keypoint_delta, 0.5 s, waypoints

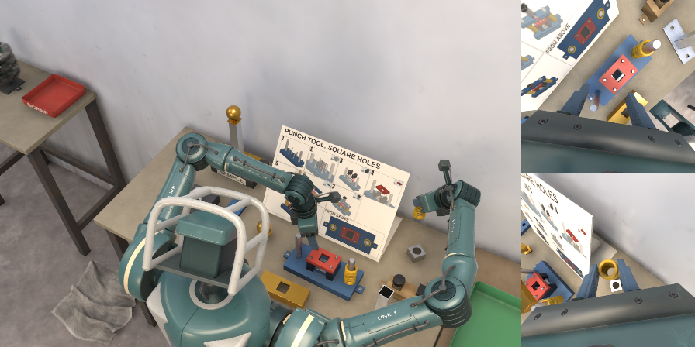R 398 1199 946, -21 79 58, 94 0 34, 34. L 88 1262 883, 20 98 1, -1 1 -100, 66. Base. Camera 1429, -4 75 66, 100 5 0

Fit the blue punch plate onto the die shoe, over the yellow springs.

R362474421508501495440501479 L374500586515503520438504503 B500500500
